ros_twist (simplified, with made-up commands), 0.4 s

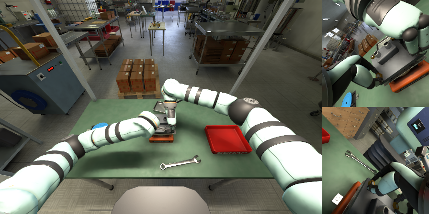R 419 -55 121, 0 0 -100, -100 4 0, 5, tips 14 27 104, 14 51 105, 6 38 53. L 419 50 121, 0 0 -100, -99 -14 0, 5, tips 13 -27 104, 13 -51 105, 5 -38 52. Base. Head 0 42. Camera 118 0 598, 69 0 -73, 0 -100 0

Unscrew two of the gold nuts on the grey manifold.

right_twist: {linear: {x: 0.000, y: 0.000, z: 0.000}, angular: {x: 0.00, y: 0.00, z: -0.26}}
right_gripper: {position: 0.007}
right_thumb: {thumb_x: -0.003, thumb_y: -0.041, thumb_z: 0.013}
right_index: {index_x: -0.005, index_y: 0.040, index_z: 0.015}
right_middle: {middle_x: 0.000, middle_y: 0.000, middle_z: 0.000}
left_twist: {linear: {x: 0.000, y: -0.002, z: 0.002}, angular: {x: 0.00, y: 0.00, z: -0.24}}
left_gripper: {position: 0.007}
left_thumb: {thumb_x: -0.001, thumb_y: 0.037, thumb_z: 0.011}
left_index: {index_x: -0.005, index_y: -0.037, index_z: 0.012}
left_middle: {middle_x: 0.000, middle_y: 0.000, middle_z: 0.000}
cmd_vel: {linear: {x: 0.000, y: 0.000}, angular: {z: 0.000}}
head: {pan: 0.00, tilt: 0.00}
